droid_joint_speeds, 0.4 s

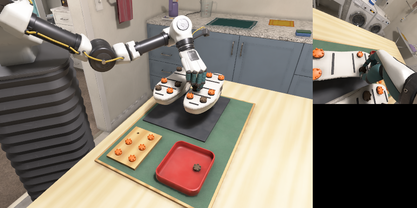R joints 46 -8 56 -43 -97 80, 594 -256 1014, -1 1 -100, 15 -99 -1, 9, tips 16 30 124, 15 64 125, 6 44 71, -10 40 63, -21 39 56. Torso joints 453. Base. Camera 258 -942 1445, 21 80 -56, 96 -27 -4

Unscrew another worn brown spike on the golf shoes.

[-0.45, 0.22, 0.99, 0.95, 0.53, -2.03, 1.00, 0.000, 0.000, 0.000, 0.000, -0.002, 0.001, 0.000, 0.000, -0.007, 0.000, 0.000, -0.007, -0.001, 0.001, -0.005, 0.000, 0.000, 0.000, 0.000]
